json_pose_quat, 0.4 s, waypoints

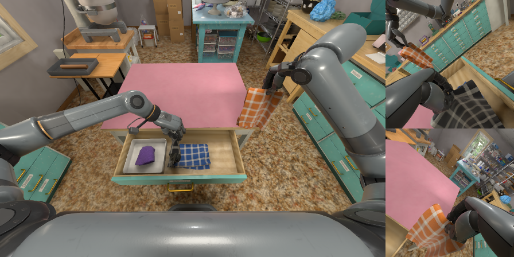R 533 -297 372, -2 -2 -100, 100 2 -2, 0, tips 18 44 121, 25 60 125, 6 60 125, -13 53 121. L 420 77 218, -1 -5 -100, -1 100 -5, 0, tips 18 -47 120, 25 -62 125, 6 -61 125, -13 -54 121. Base. Head 0 54. Camera 123 0 697, 58 0 -81, 0 -100 0
{"right": {"position": [0.533, -0.297, 0.372], "rotation": [0.002, -0.701, -0.713, 0.013], "gripper": 0.000, "thumb": [0.018, 0.044, 0.121], "index": [0.025, 0.060, 0.125], "middle": [0.006, 0.060, 0.125], "ring": [-0.013, 0.053, 0.121]}, "left": {"position": [0.420, 0.077, 0.218], "rotation": [0.006, 0.003, -1.000, 0.024], "gripper": 0.000, "thumb": [0.018, -0.047, 0.120], "index": [0.025, -0.062, 0.125], "middle": [0.006, -0.061, 0.125], "ring": [-0.013, -0.054, 0.121]}, "base": [0.000, 0.000, 0.000], "head": [-0.001, 0.949]}

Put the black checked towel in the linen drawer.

{"right": {"thumb": [0.021, 0.068, 0.108], "index": [0.023, 0.039, 0.117], "middle": [0.006, 0.049, 0.119]}, "left": {"position": [0.418, -0.047, 0.122], "rotation": [0.004, 0.001, -1.000, -0.009], "thumb": [0.022, -0.069, 0.108], "index": [0.023, -0.040, 0.116], "middle": [0.006, -0.049, 0.120], "ring": [-0.013, -0.053, 0.121]}, "head": [-0.001, 0.946]}
